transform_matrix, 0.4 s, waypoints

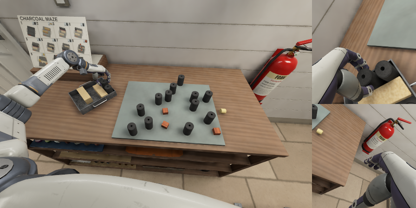R 360 -516 262, 0 0 -100, 100 0 0, 96, tips 15 -12 123, 21 106 124, 4 106 125, -13 107 122, -28 104 102. L 621 448 82, 0 -1 -100, -81 58 0, 33, tips 15 -21 124, 24 -70 125, 6 -70 125, -10 -43 56, -22 -42 51. Base. Head 12 52. Camera 124 16 600, 60 13 -79, 21 -98 0
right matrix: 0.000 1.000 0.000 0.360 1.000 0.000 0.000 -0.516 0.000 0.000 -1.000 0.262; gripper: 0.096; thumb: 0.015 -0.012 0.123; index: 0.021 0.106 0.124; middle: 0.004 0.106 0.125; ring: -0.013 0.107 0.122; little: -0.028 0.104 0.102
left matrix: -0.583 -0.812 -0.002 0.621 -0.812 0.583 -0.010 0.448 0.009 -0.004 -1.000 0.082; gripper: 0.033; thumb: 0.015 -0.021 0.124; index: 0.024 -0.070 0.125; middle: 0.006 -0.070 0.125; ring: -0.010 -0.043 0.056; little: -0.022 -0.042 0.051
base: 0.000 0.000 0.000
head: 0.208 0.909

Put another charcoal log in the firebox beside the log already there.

left matrix: -0.583 -0.813 -0.001 0.620 -0.813 0.583 -0.009 0.447 0.008 -0.004 -1.000 0.067; gripper: 0.018; thumb: 0.017 -0.041 0.119; index: 0.022 -0.058 0.122; middle: 0.006 -0.060 0.122
